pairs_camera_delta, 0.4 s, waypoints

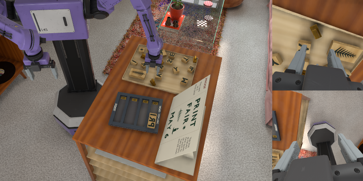R -409 -66 1074, -1 61 79, -100 6 -6, 94. L 99 -116 1444, -1 61 79, -98 -15 11, 52. Base. Camera 1156, 1 -61 -79

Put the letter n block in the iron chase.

R: position x=+0 y=+0 z=+0 rotation rx=-0.1 ry=+0.0 rz=+0.0 | L: position x=+1 y=-101 z=+78 rotation rx=+0.5 ry=+0.0 rz=+0.1 | base forward=+0 left=+0 turn_left=+0.0
